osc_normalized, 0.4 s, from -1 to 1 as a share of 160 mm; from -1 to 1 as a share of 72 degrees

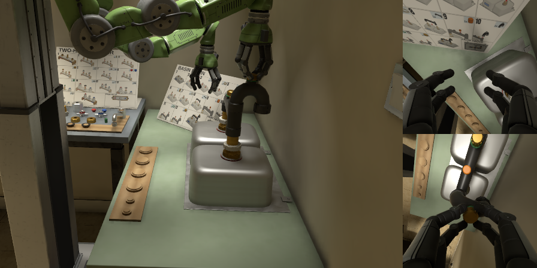R 563 -10 405, 0 0 -100, 93 35 0, 11, tips 18 -12 147, 18 15 146, -18 13 147, -18 -12 147. L 439 404 243, 0 0 -100, 83 -56 0, 58, tips 19 37 146, 18 -37 146, -18 -37 147, -18 37 147. Base. Camera 382 -1053 637, 3 92 -38, 100 -1 5

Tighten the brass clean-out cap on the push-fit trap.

[0.001, 0.001, -0.001, 0.000, -0.005, -0.268, 0.82, 0.000, -0.020, -0.001, 0.000, 0.012, 0.003, 0.000, -0.027, 0.003, 0.000, 0.014, 0.001, 0.000, 0.000, 0.000, 0.000, 0.000, 0.000, 0.08, 0.000, 0.000, 0.000, 0.000, 0.000, 0.000, 0.000, 0.000, 0.000, 0.000, 0.000, 0.000, 0.000, 0.000, 0.000]
